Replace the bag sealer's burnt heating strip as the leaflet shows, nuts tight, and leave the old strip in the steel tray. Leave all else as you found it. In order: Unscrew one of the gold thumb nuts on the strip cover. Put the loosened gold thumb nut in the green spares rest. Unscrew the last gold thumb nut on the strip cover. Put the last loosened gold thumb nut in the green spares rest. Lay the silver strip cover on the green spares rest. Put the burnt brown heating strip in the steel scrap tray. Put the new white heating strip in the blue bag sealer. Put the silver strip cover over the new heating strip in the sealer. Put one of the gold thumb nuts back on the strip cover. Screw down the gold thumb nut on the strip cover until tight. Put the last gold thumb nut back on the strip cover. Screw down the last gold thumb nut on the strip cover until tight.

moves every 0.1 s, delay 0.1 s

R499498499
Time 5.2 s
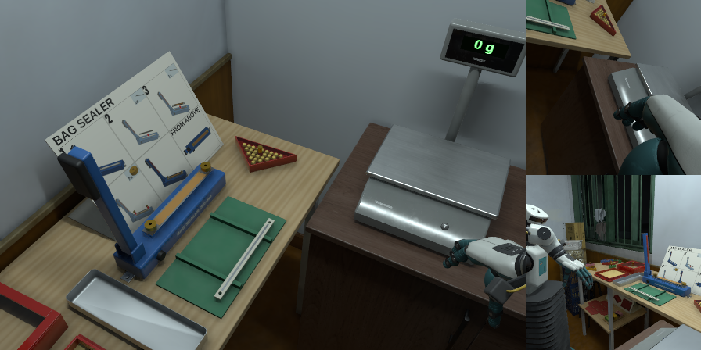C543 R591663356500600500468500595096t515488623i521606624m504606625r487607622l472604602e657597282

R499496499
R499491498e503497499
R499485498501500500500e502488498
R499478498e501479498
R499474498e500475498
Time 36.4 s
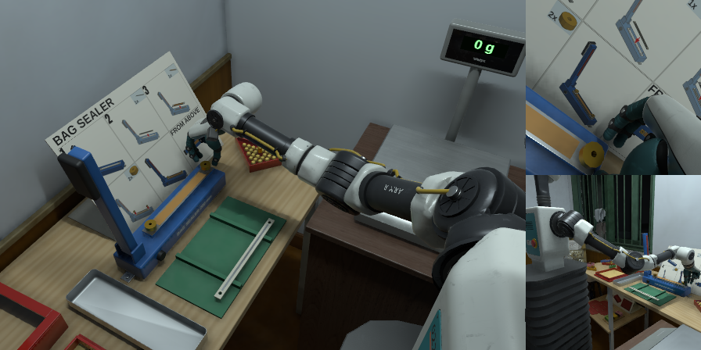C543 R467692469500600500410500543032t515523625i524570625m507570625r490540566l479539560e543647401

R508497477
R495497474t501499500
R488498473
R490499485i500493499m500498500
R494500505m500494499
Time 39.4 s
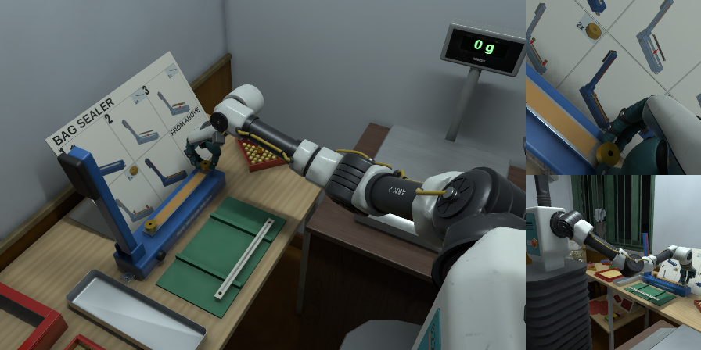C543 R467691464500600500405500531018t515530624i523564625m506562625r490541557l478541552e548649402

R500496499501492500500
Rr500501499
R501492499
R501486498
R507482492500501500500
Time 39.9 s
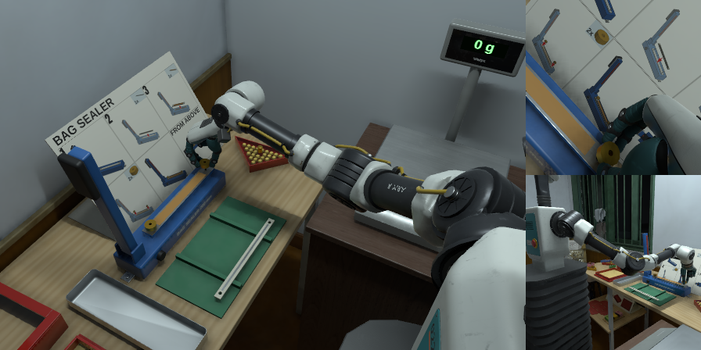C543 R467690464500600501402500522018t515530624i523564625m506562625r490542556l478542551e547647403

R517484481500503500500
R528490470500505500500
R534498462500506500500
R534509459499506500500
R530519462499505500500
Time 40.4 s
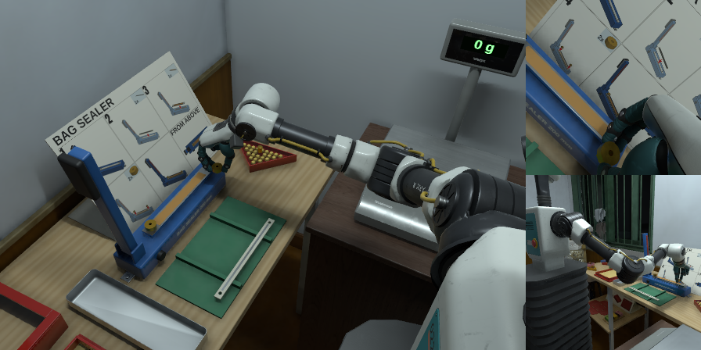C543 R477686452500600501404499529018t515530624i523564625m506562625r490542556l478542551e568647407

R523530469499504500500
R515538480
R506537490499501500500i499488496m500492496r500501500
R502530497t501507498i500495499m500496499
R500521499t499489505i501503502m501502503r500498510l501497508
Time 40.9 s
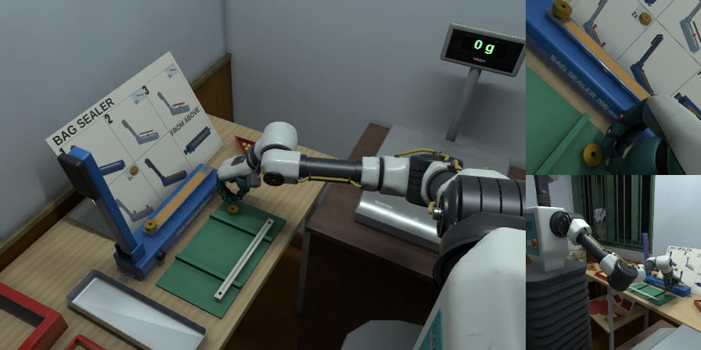C543 R486702441500600500406500533000t516547619i523556623m506555622r490543556l478542551e584648405

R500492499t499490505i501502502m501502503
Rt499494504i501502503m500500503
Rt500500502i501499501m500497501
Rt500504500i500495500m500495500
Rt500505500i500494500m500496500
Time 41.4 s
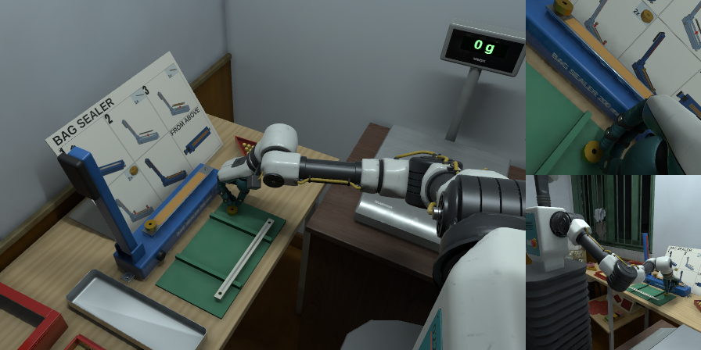C543 R486702442500600500406500533001t515539625i524556625m506554625r490541566l479539559e584649404

Rt500491500i500508500m500510500
Rt500478500i501521500m500521500
Ri500520500m500520500
hold
hold
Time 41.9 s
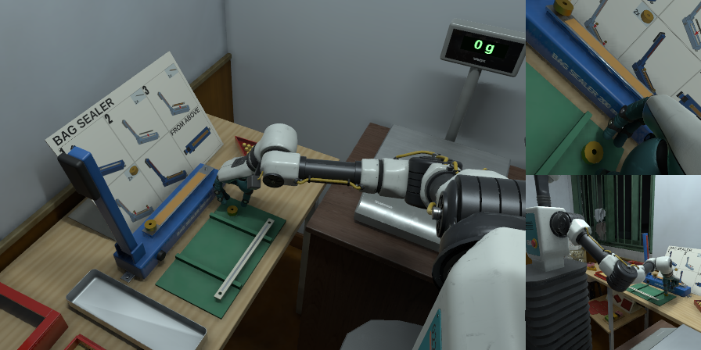C543 R486702441500600500406500533036t515522625i524573626m506572626r490541566l479539559e584649404

hold
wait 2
R499497499
R499494499
R500491499
R500490499
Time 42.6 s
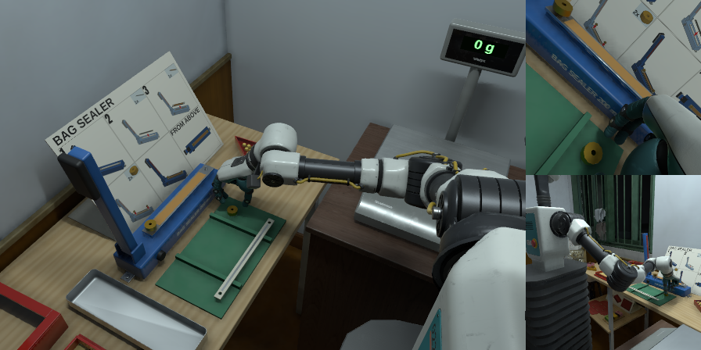C543 R486701442500600500406500533040t515519624i524574626m506574626r490541566l479539559e584649405

R500491499
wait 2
R500498499
hold
Rt500504500i500496500m500497500
Rt500505499i499496499m500497499
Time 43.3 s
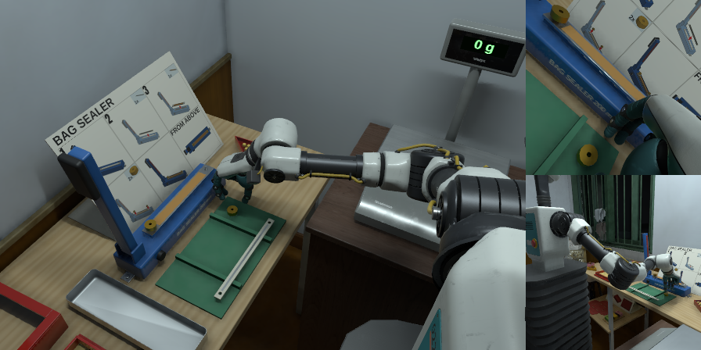C543 R486698442500600500406500533040t515519624i524574626m506574626r490541566l479539559e585646406

Rt500502500i500497500m500498500
Rt500505499i500497499m500498499
Rt500499500i500499500m500499500
Rt500504500i500498500m500498500
Rt500499501i500501501m500500501
R499492498i500501500
R498482497t500498500
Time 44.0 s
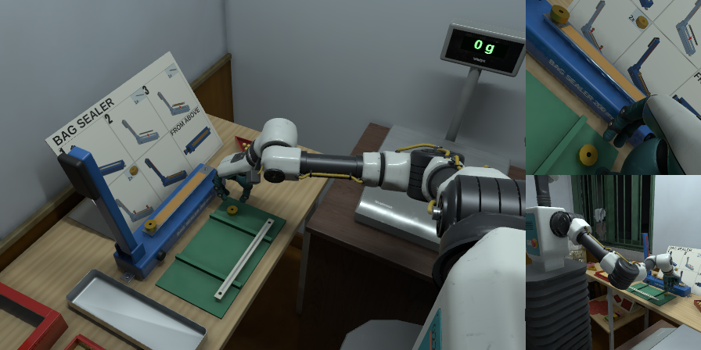C543 R486698442500600500406500533029t515525624i524569626m506570625r490541566l479539559e585646406

R489473493
R478469486
R464473479
R456483474
R450492471
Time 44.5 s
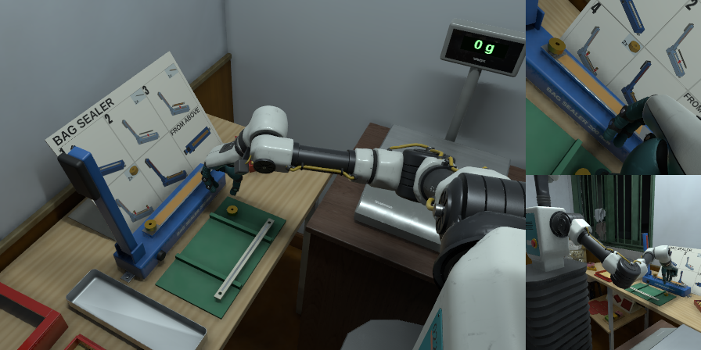C543 R478687437499600500406499533032t515523624i524570625m506571626r490541566l479539559e577649405

R449495470
R449496470
R450496470
R453498471
R458500474
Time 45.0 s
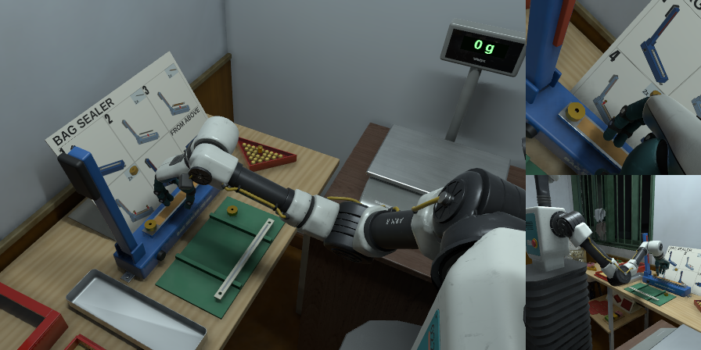C543 R453685423500600500406500533032t515523624i524570625m506571626r490541566l479539559e544664384

R470507481
R485514490
R497518497
R501516499
R501510499
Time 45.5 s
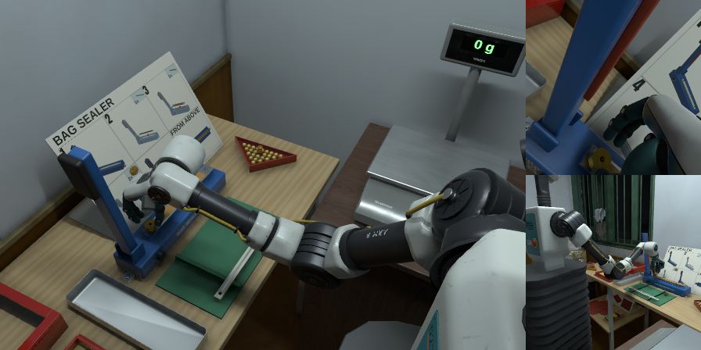C543 R440690415500600500406500533032t515523624i524570625m506571626r490541566l479539559e531664373

R501504498
hold
hold
R500498499
hold
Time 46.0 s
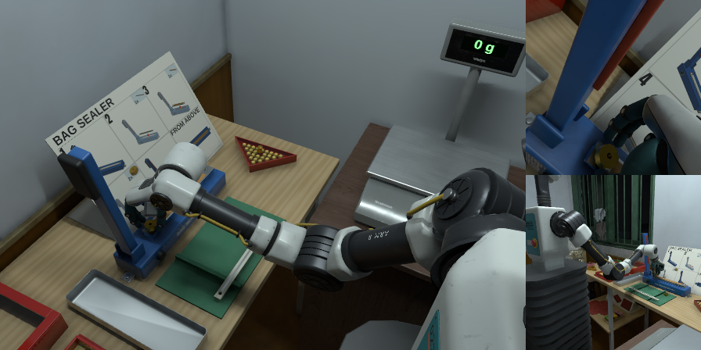C543 R440693415500600500406500533032t515523624i524570625m506571626r490541566l479539559e532665372

hold
R492498491
R485498486
R489497495
R500498512
R509498524t500503500
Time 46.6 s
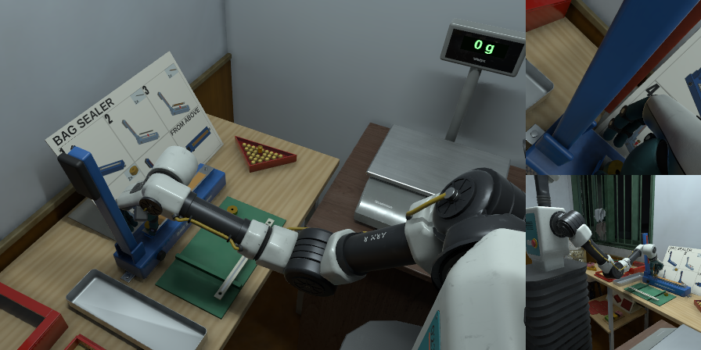C543 R436693413500600500406500533035t517520625i524570625m506571626r490541566l479539559e528664369

R513498525t495506499
R520498516t493509499
R523498500t494511498
R515498484t498502500
R502497476t500498500
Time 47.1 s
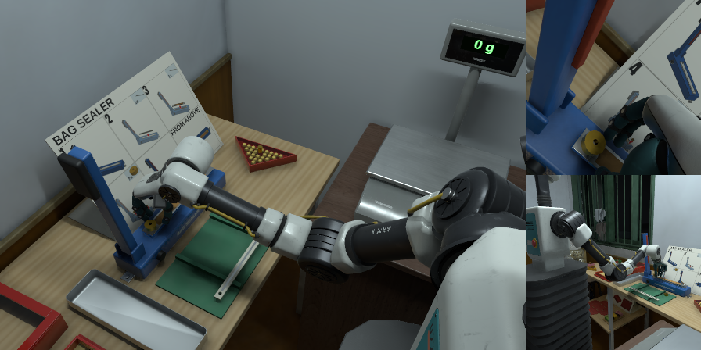C543 R444693419500600500406500533029t514526624i524570625m506571626r490541566l479539559e535665376

R493498472
R490499473
R484499485i500495499
R479499500i500499500m500495498
R486498515m500498499
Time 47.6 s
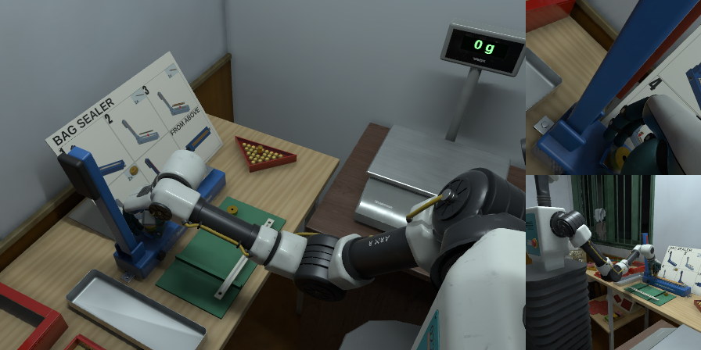C543 R439693410500600500406500533032t515523624i524569625m506571626r490541566l479539559e532667368

R499498522
R508498525
R513498524
R520498515t492507500
R523498499t493510499
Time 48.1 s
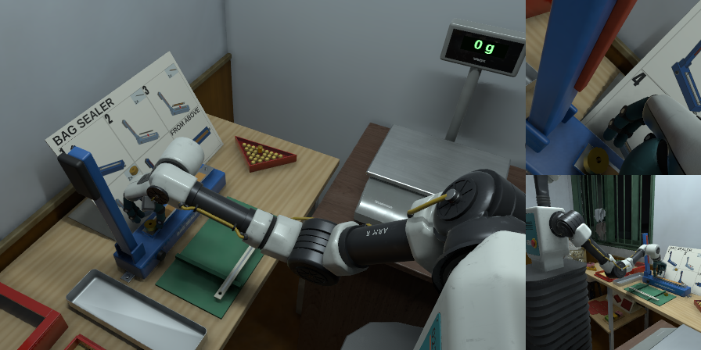C543 R441693420500600500406500533034t516521624i524570625m506570625r490541566l479539559e532663375

R515498483t498503500
R502497476t500499500
R493498472
R489499472t501499500
R483499485i500495499m500499500
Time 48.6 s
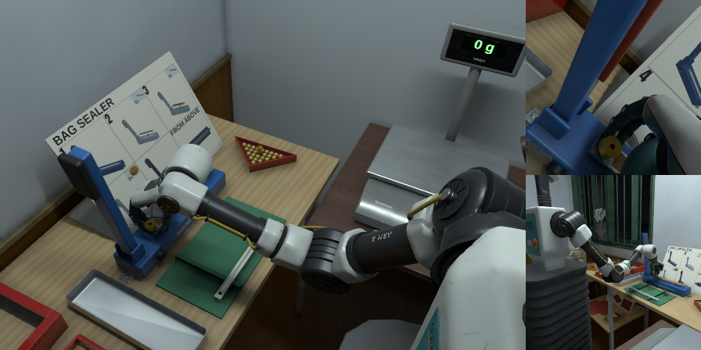C543 R443692413499600501406499534035t515523624i524572626m506573626r490541566l479539559e535667372

R479499500i500499500
R486497515
R499498521
R508498525
R513498524t493503500
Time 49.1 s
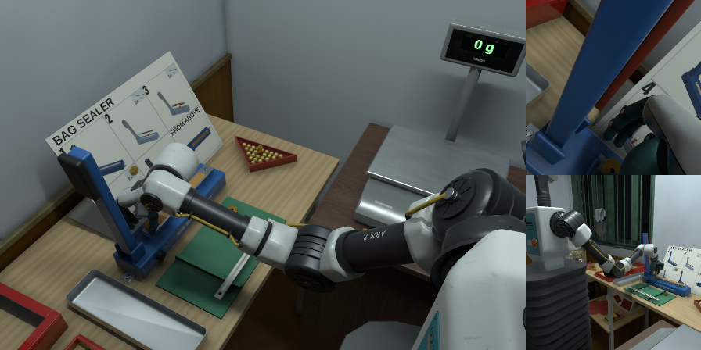C543 R437693415500600499406500533036t523519625i524570625m506570625r490541566l479539559e528663371

R520498515t492506500
R523499499t493509499
R515499483t498503499
R502497475t500500499
R492497472t501499500
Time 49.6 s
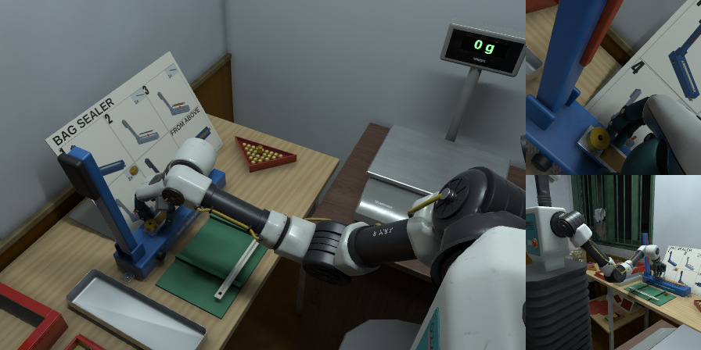C543 R445693418499600500406499533032t514525624i523572626m506570625r490541566l479539559e536666375

R489498473
R484499485i500495499
R479499500i500499500m501496499
R486498514
R499498522
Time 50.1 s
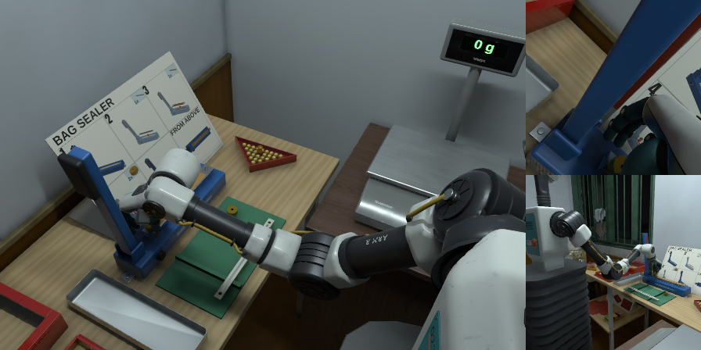C543 R437693411500600500406500533032t514523624i524570625m506570625r490541566l479539559e530666368

R509498525
R513498525
R519498515t492507499
R522499498t494509499
R515498483t499502500
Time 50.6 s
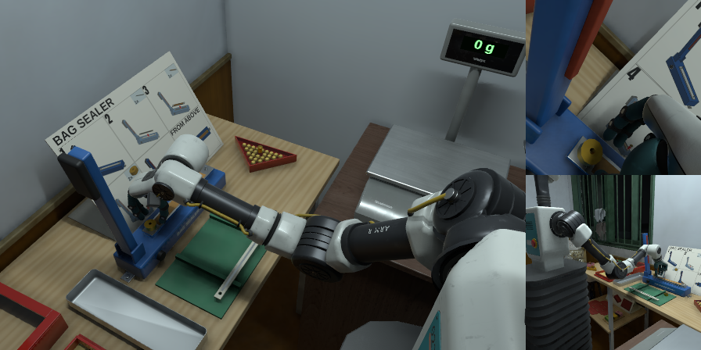C543 R442693420500600500406500533032t515523624i524570626m507570625r490541566l479539559e532663376

R503497475
R493497472t501499500
R489499472t501499500
R483499485i500495499
R479499500i500499499m500496499
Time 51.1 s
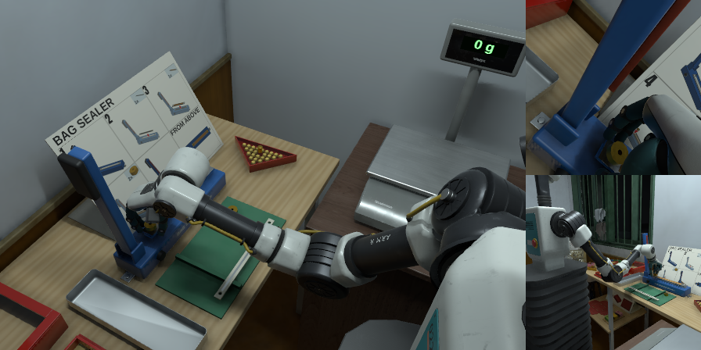C543 R441693410500600500406499533033t515524624i524570626m507573626r490541566l479539559e534667370

R486497515
R499498522i500501500
R509498525
R513498524t493502499
R520498515t492506499
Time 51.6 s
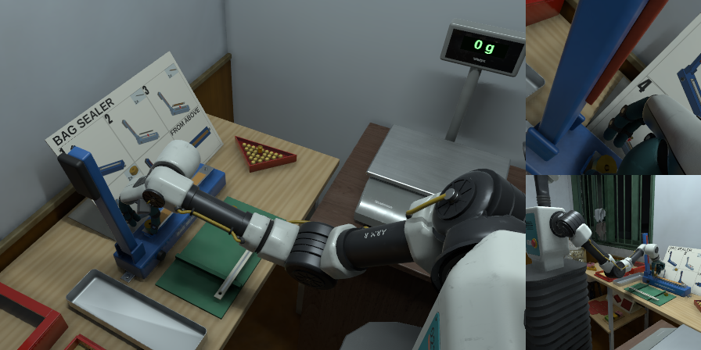C543 R439692418500600500406500533039t520517625i524570625m506570625r490541566l479539559e530663374

R523498499t492509498
R515499483t498503500
R502498475t500500501
R493497472
R490498473t501499500
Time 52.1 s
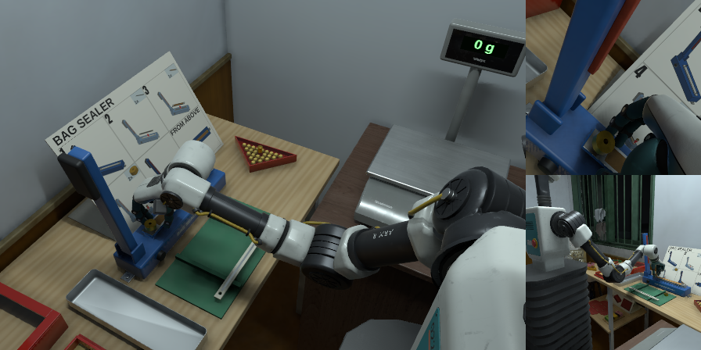C543 R443692414499600501406499534035t515523625i524574626m506572626r490541566l479539559e535667372

R483499485i500495500
R478499500i500498500
R486498514i500499500
R499498521i500501500
R509498524i500501500
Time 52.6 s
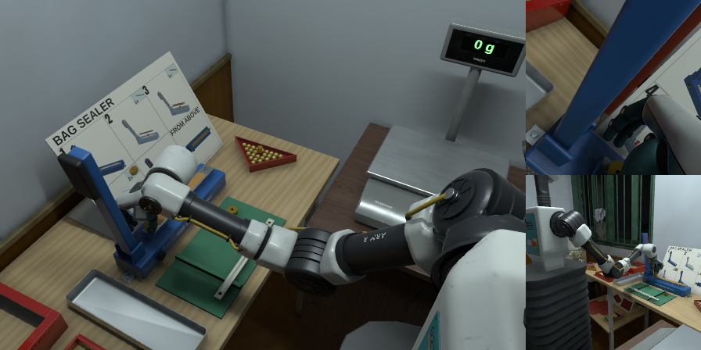C543 R436692413500600500406500533033t518522625i524569625m506570625r490541566l479539559e528664369

R513498525
R520499516t492506499
R522499499t493509499
R515498483t498503500
R502496475t499500500
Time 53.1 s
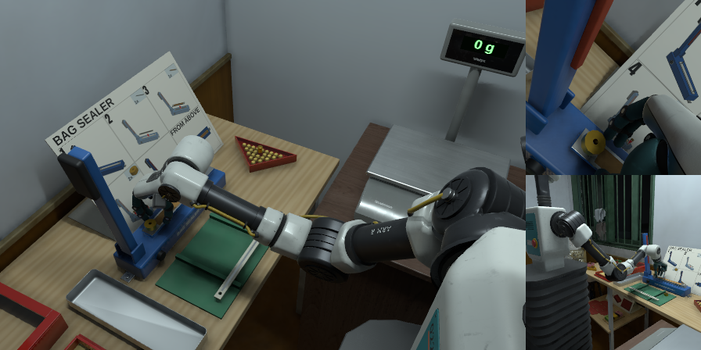C543 R444693419500600500406500533031t514524624i524570625m506570625r490541566l479539559e534665376

R493497472t501499500
R491499474i500496499
R493499493i500495499
R495499511i500499500
R498498516m500496499
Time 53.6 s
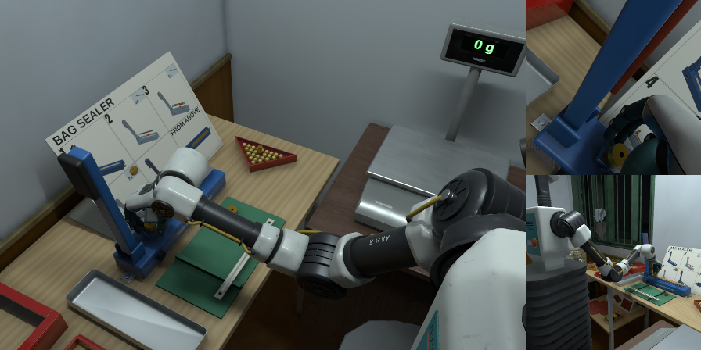C543 R441692412500600500406500533032t515524624i524570625m506572625r490541566l479539559e533667369

Rm500499500
hold
R500498498m500501500
hold
R495498494
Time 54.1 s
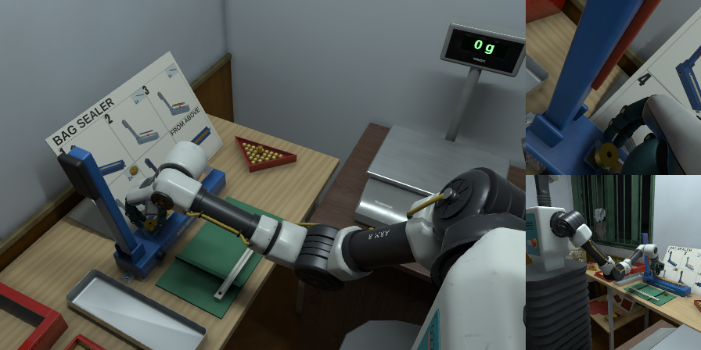C543 R441692415500600500406500533032t515524624i524570625m506570625r490541566l479539559e532665372

R486498488
R486498491
R495498505t501502500
R505498519
R510498525t499504500
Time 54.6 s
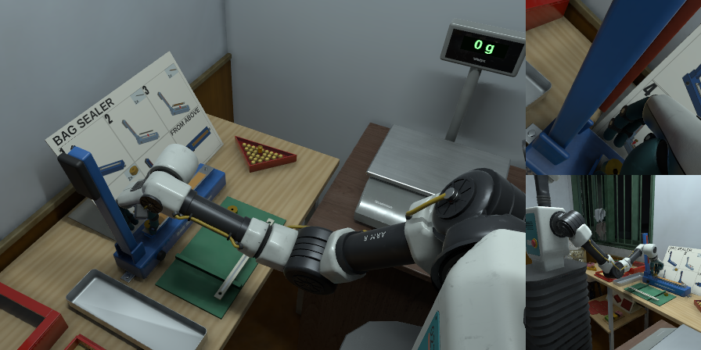C543 R437692414500600500406500533036t519519625i524570625m506570625r490541566l479539559e528664370

R516498521t494507499
R522498508t493511498
R520499490t497505499
R509498479t499500500
R497497473t501498500
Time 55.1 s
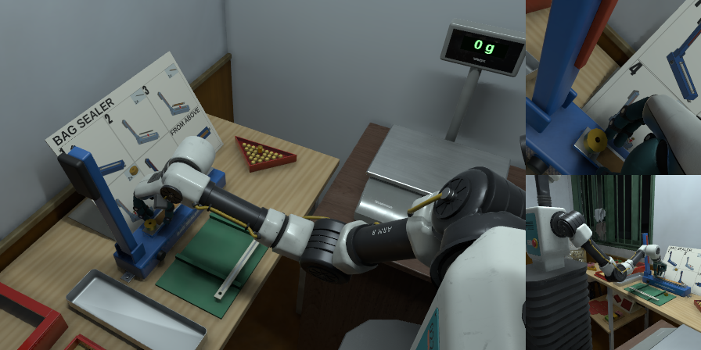C543 R445692417499600500406499533032t514525624i523573626m506570625r490541566l479539559e536666374

R491498471t501498500
R487499479i500494499
R480499492
R481498508i500499500m500496499
R492498519i500501500m500499500
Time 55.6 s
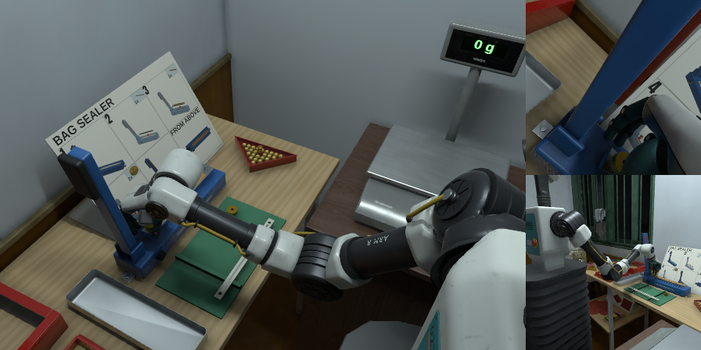C543 R438692410500600500406500533032t515523624i523569625m506571625r490541566l479539559e531666368

R505499524
R511498526
R516498520t493504500
R522498508t492509499
R520499490t496505499
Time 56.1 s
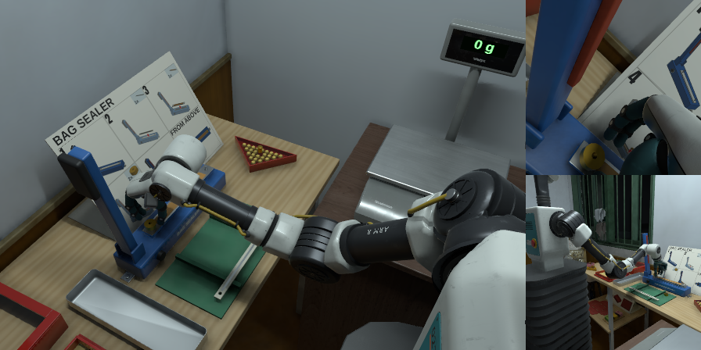C543 R441692420500600500406500533034t516521624i523571625m506570625r490541566l479539559e531663375

R509498479t499501500
R497497473
R491498471
R487499479i501494499
R480499492i500497500
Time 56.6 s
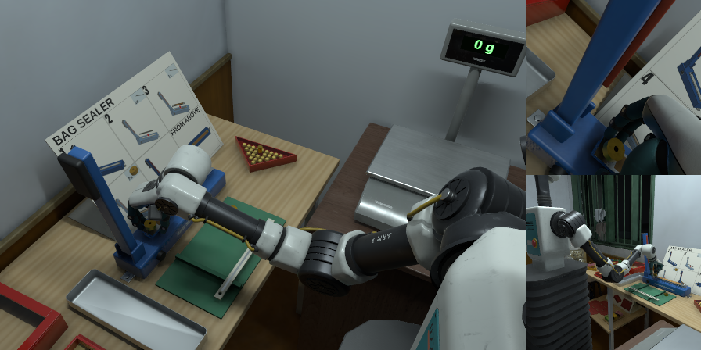C543 R441692410500600500406500533034t515524624i524571625m506573626r490541566l479539559e533667369

R481498508m500496499
R492497519m500499500
R505498524i500501500
R511498526
R516498520t493504499
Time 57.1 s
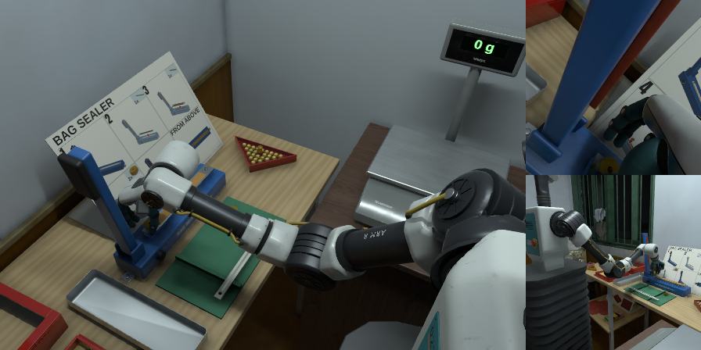C543 R438692417500600500406500533040t522516625i524570625m506570625r490541566l479539559e529663373

R522498507t492509499
R520499490t497505499
R509498479t499501500
R496497473
R491498471
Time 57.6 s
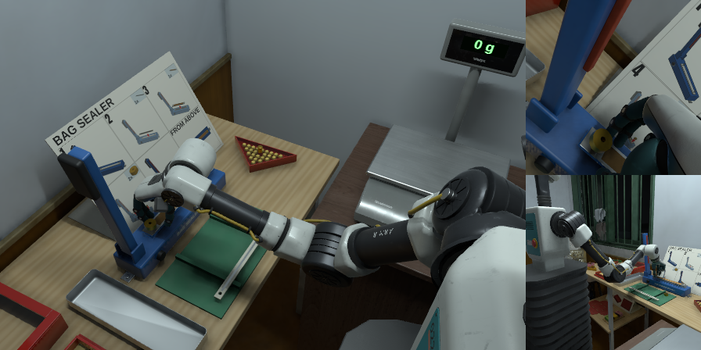C543 R444692416499600500406499534033t514524624i523575626m506570625r490541566l479539559e536666374

R487499479t501499500i500494499
R480499492i500497500
R481498508i500499500m500496499
R492498518m500499500
R505499523
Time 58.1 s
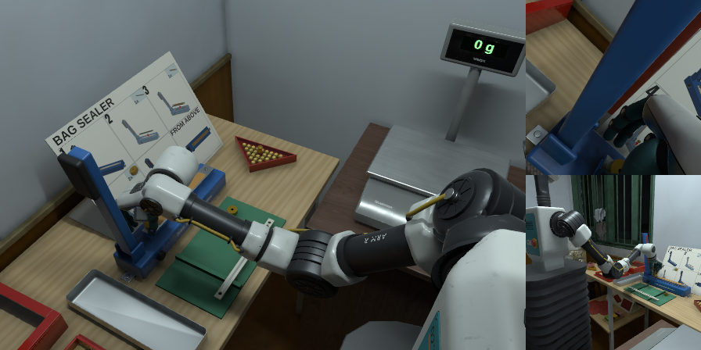C543 R436692412500600500406500533032t515523624i523570625m506570625r490541566l479539559e528665369

R511498525t497502500m500501500
R516498521t493504500
R522498508t492509499
R520499490t496505499
R509498479t499501500
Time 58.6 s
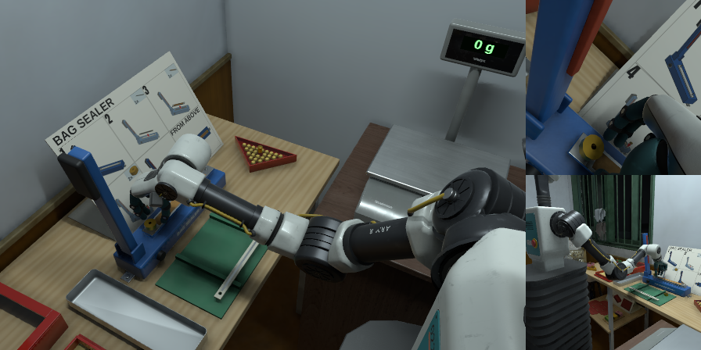C543 R444692419500600500406500533031t515524624i523570625m506571625r490541566l479539559e535665376

R497497473
R491498471t501499500
R487499478
R479499492m501496499
R481498508m500496499
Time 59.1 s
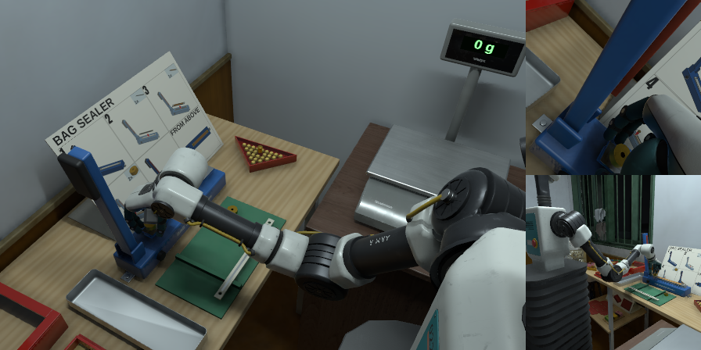C543 R440692410500600500406500533033t515523624i523570625m506572626r490541566l479539559e533667369

R493498519m500499500
R505499524
R510498525
R516498520501500500500t493504500
R522498507t492509499
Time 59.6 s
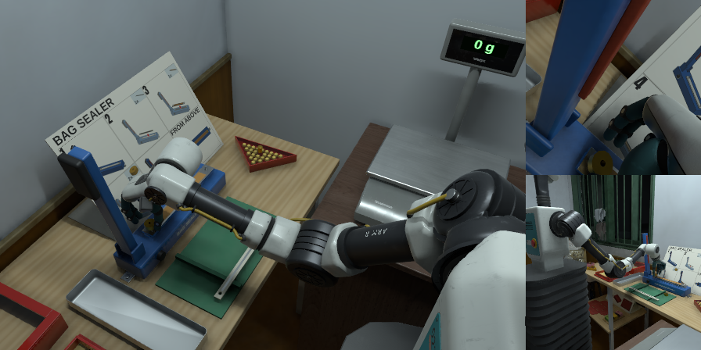C543 R439692419500600500406500533039t519517625i523570625m506570625r490541566l479539559e529663373

R520499490t496505499
R509497479t499501500
R497497473
R491498471
R486499478
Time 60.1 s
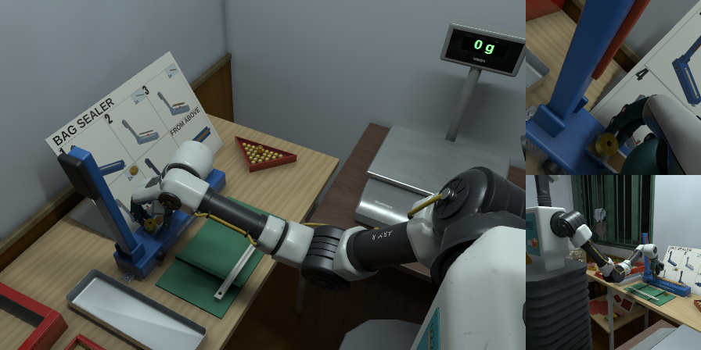C543 R443692414500600500406499534035t514523624i523574626m506572626r490541566l479539559e535667373

R480499492i500497500
R482498508i500499500m500497499
R492498519i500501500m500499500
R504499524i500501500
R510498525
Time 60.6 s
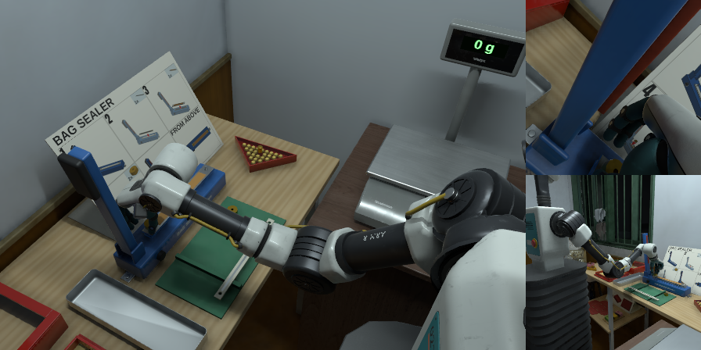C543 R437692414500600499406501533035t519520625i524570625m506570625r490541566l479539559e528664370

R515498519t494507499
R521499505t497509499
R520499489t500502500
R509497479
R497497473
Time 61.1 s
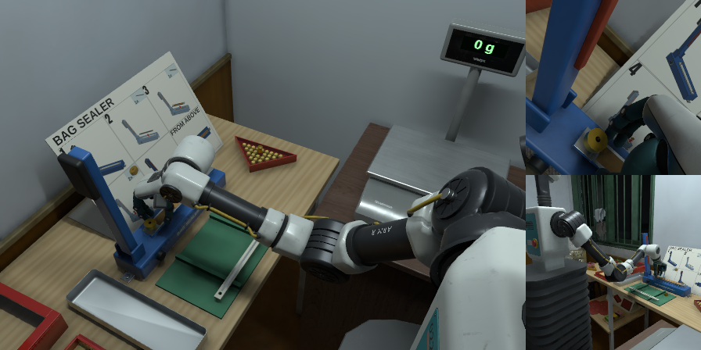C543 R444692417500600500406500533033t515524625i524573626m506570625r490541566l479539559e536666374

R492499472
R492499484i500494499
R494500505
R497499517i500499500
R499499513i500501500m500498499
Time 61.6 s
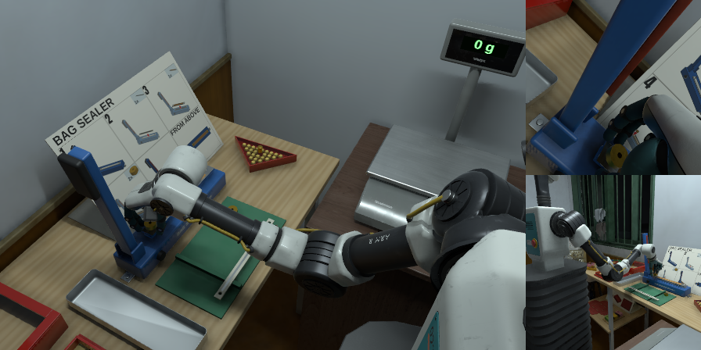C543 R441692413500600500406500533031t515523625i524569625m506570626r490541566l479539559e533667370

Rm500500499
Rm500501500
hold
hold
hold
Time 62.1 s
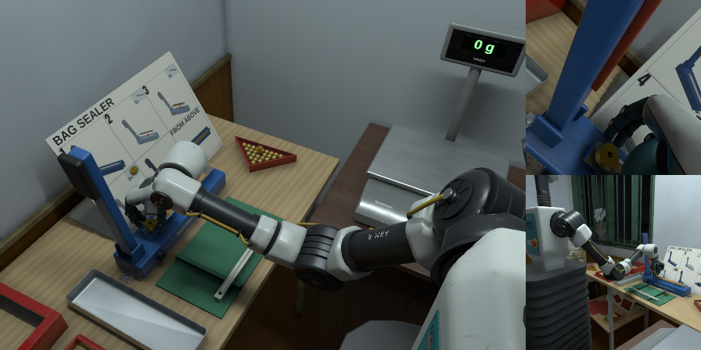C543 R441692415500600500406500533032t515523625i524570625m506571625r490541566l479539559e532665372

R500499499
hold
hold
hold
Rt500506500i500496500m500495500
hold
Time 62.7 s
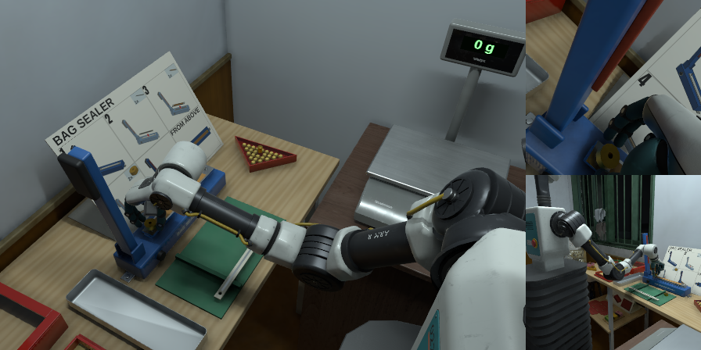C543 R441692415500600500406500533032t515524625i524570625m506570625r490541566l479539559e532665372

Rt500506500i500496500m500495500
Rt500500499i500496500m500495500
Rt500500499i500496500m500495500
Ri500496500m500495500
Rm500495500
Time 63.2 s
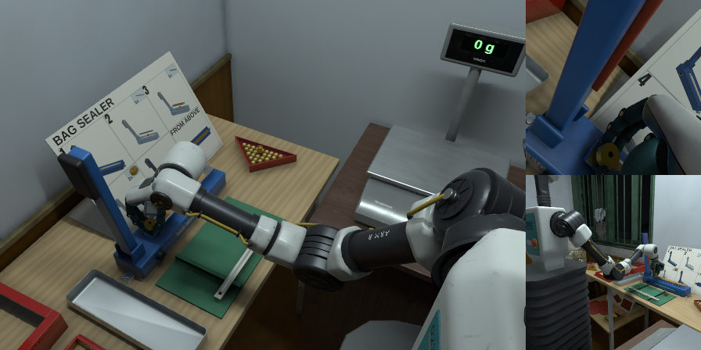C543 R441692415500600500406500533022t515526624i524564625m506562625r490541566l479539559e532665372

Rt501504499i500499499m500499499
Rt501513497i499496499m500496498r500500498l500501499
Rt502521494i499492497m499493496r500500497l500500497
Rt502522494i498490497m499491496r500500497l501500497
Ri498489497m499490496r500500497l501501497
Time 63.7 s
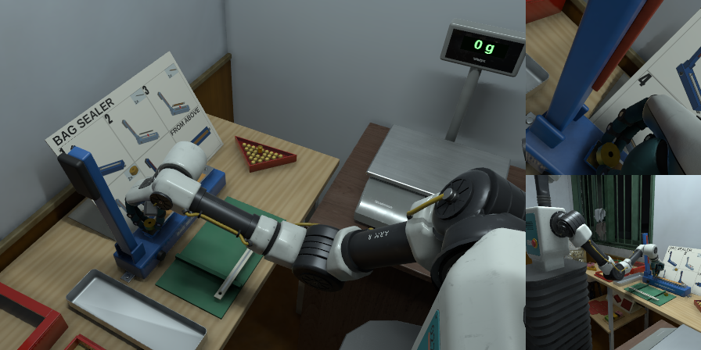C543 R441692415500600500406500533018t514528624i524562625m506560625r490541564l479539557e532665372

Rr500500497l501501498
R500498499m500491496r500500497l500500498
Rr500500497l500500498
R500498499500499500500
R501497499500495500500t503521493r500501497l500501498
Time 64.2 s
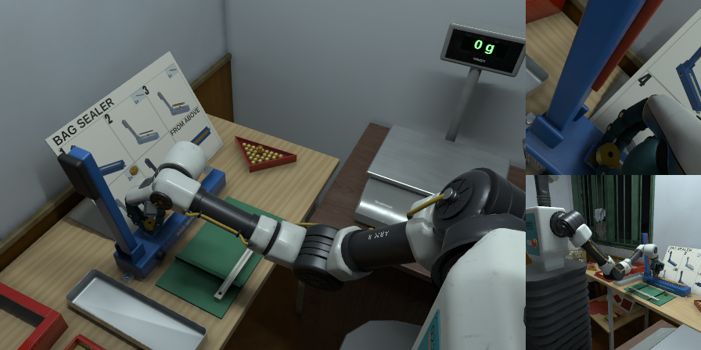C543 R441692415500600500406500533017t514528624i524562625m506559625r490540559l479540553e532665372

R501496499500491500500
R501496499500490500500
R501496499500490500500r499501499l500501499
R501496499500490500500
R501496499500490500500
